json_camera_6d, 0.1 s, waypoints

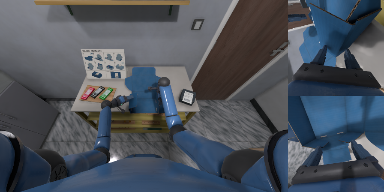R 128 21 867, 0 48 88, -2 -88 48, 94. L -123 22 892, 62 -20 76, -63 45 63, 57. Base. Head 0 55. Camera 1628, 0 -57 -82
{"right": {"position": [0.128, 0.021, 0.867], "rotation": [-1.000, 0.015, -0.009, -0.018, -0.876, 0.482], "gripper": 0.094}, "left": {"position": [-0.123, 0.022, 0.892], "rotation": [0.465, 0.872, -0.153, -0.635, 0.449, 0.629], "gripper": 0.057}, "base": [0.000, 0.000, 0.000], "head": [0.000, 0.960]}

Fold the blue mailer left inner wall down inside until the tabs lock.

{"right": {"position": [0.126, 0.029, 0.874], "rotation": [-1.000, 0.007, -0.004, -0.008, -0.855, 0.518], "gripper": 0.094}, "left": {"position": [-0.124, 0.023, 0.896], "rotation": [0.467, 0.871, -0.152, -0.641, 0.452, 0.621], "gripper": 0.056}, "base": [0.000, 0.000, 0.001], "head": [0.017, 0.962]}
